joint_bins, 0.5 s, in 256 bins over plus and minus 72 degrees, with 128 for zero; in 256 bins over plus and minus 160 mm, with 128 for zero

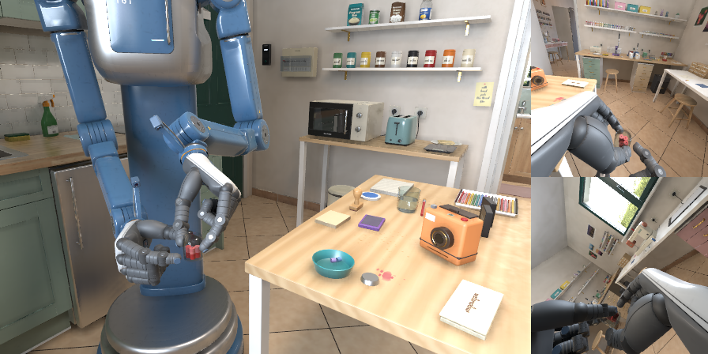R joints -5 -6 -21 76 -8 19 92, 663 126 909, 49 87 5, 87 -49 0, 30, tips 22 30 177, 22 103 178, 9 61 106, -15 58 94, -31 56 85. L joints -2 12 -26 112 -30 -69 106, 674 151 933, 56 -33 -76, -50 -87 1, 15, tips 21 -41 176, 22 -91 178, 9 -64 89, -15 -61 79, -31 -60 72. Torso joints 600. Camera 1284 185 1239, -95 16 -28, 16 99 1

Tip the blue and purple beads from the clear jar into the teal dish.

131 128 126 125 137 128 120 46 128 129 128 128 128 128 128 128 127 128 128 128 128 128 128 128 128 128 128 128 128 128 1 128 128 128 128 128 128 128 128 128 128 128 128 128 128 128 128
